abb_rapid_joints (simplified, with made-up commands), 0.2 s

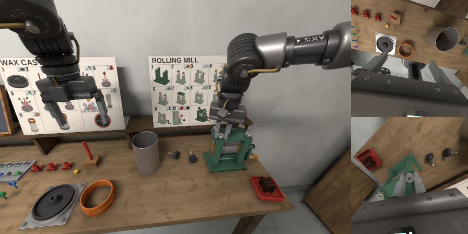R joints 133 25 -120 103 -72 36 6, 508 -218 185, 0 0 -100, 39 92 0, 23. L joints 148 22 -126 97 -76 51 154, 486 227 293, 0 0 -100, 0 -100 0, 110. Torso joints 599. Base. Camera 140 -9 498, 85 -8 -52, -10 -100 0
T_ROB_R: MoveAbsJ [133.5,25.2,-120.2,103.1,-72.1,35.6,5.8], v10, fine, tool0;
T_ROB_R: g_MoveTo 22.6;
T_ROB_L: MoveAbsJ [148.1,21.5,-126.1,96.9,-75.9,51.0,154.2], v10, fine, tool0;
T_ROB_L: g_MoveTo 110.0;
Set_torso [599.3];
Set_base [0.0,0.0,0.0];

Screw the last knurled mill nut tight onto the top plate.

T_ROB_R: MoveAbsJ [133.8,25.2,-120.3,103.5,-71.9,35.3,40.2], v10, fine, tool0;
T_ROB_R: g_MoveTo 12.3;
